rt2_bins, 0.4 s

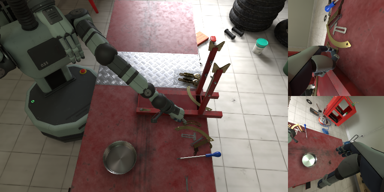R 447 11 535, 0 0 -100, 100 0 0, 81, tips 13 -10 103, 18 89 104, 3 90 105, -11 90 102. L 654 321 14, -21 24 -95, -87 -49 6, 0, tips 28 -65 79, 24 -94 101, 4 -34 54, -8 -31 49. Camera 919 -132 945, -42 37 -83, 67 74 0

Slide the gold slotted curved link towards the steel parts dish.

0 128 128 128 128 128 128 0 128 128 128 128 128 128 128 128 128 128 128 128 104 105 127 128 128 128 255 128 128 128 128 129 129 128 128 128 128 128 128
